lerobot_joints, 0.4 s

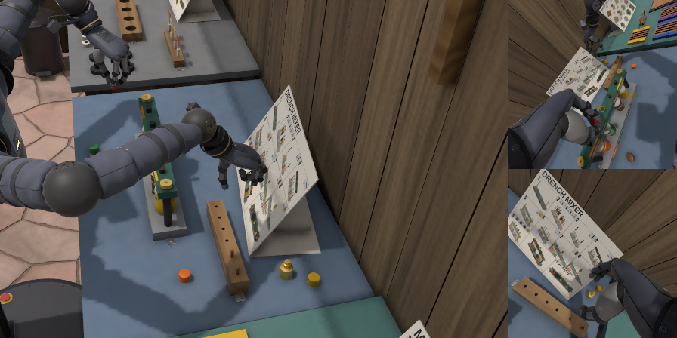R joints 126 49 -124 95 -92 53 -138, 621 -267 247, 0 0 -100, 100 8 0, 56, tips 15 12 124, 23 82 126, 7 82 126, -10 41 65, -21 39 59. L joints 132 53 -95 131 104 -67 43, 377 97 337, 0 -1 -100, -77 64 -1, 5, tips 15 -34 124, 24 -52 126, 7 -58 125, -10 -42 56, -22 -41 51. Torso joints 667. Base. Camera 315 -1221 1129, 26 72 -64, 96 -29 5
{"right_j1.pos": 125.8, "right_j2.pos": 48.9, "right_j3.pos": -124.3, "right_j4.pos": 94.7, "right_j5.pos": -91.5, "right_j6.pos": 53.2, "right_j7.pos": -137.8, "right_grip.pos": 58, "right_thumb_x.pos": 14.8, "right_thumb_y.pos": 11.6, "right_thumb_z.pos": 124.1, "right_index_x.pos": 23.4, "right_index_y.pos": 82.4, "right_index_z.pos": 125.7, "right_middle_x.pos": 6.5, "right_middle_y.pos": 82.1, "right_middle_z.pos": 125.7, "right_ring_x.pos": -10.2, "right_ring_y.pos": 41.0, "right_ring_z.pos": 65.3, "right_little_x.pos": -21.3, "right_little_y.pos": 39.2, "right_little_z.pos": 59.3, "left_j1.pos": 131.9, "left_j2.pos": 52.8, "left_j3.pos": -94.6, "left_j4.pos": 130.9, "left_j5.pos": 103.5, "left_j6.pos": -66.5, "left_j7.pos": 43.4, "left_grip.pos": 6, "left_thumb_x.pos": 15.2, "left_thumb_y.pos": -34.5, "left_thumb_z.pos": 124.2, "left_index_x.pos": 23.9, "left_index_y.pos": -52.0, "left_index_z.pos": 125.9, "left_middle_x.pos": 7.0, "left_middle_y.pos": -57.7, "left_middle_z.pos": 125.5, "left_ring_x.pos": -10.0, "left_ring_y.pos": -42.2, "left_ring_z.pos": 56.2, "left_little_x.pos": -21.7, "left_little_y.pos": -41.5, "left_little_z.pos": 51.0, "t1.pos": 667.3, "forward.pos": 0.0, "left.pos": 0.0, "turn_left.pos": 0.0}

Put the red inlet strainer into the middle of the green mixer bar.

{"right_j1.pos": 113.6, "right_j2.pos": 46.0, "right_j3.pos": -122.9, "right_j4.pos": 72.3, "right_j5.pos": -85.0, "right_j6.pos": 46.2, "right_j7.pos": -154.2, "right_grip.pos": 59, "right_thumb_x.pos": 14.8, "right_thumb_y.pos": 10.7, "right_thumb_z.pos": 124.9, "right_index_x.pos": 23.4, "right_index_y.pos": 81.7, "right_index_z.pos": 125.6, "right_middle_x.pos": 6.5, "right_middle_y.pos": 82.2, "right_middle_z.pos": 125.7, "right_ring_x.pos": -10.2, "right_ring_y.pos": 40.0, "right_ring_z.pos": 65.8, "right_little_x.pos": -21.4, "right_little_y.pos": 39.3, "right_little_z.pos": 58.7, "left_j1.pos": 121.9, "left_j2.pos": 42.1, "left_j3.pos": -101.6, "left_j4.pos": 123.1, "left_j5.pos": 89.0, "left_j6.pos": -57.0, "left_j7.pos": 47.0, "left_grip.pos": 0, "left_thumb_x.pos": 16.1, "left_thumb_y.pos": -46.6, "left_thumb_z.pos": 120.3, "left_index_x.pos": 22.7, "left_index_y.pos": -46.1, "left_index_z.pos": 123.0, "left_middle_x.pos": 6.3, "left_middle_y.pos": -50.1, "left_middle_z.pos": 121.9, "left_ring_x.pos": -10.5, "left_ring_y.pos": -41.7, "left_ring_z.pos": 56.8, "left_little_x.pos": -21.3, "left_little_y.pos": -41.5, "left_little_z.pos": 50.9, "t1.pos": 666.8, "forward.pos": 0.1, "left.pos": 0.0, "turn_left.pos": 0.0}
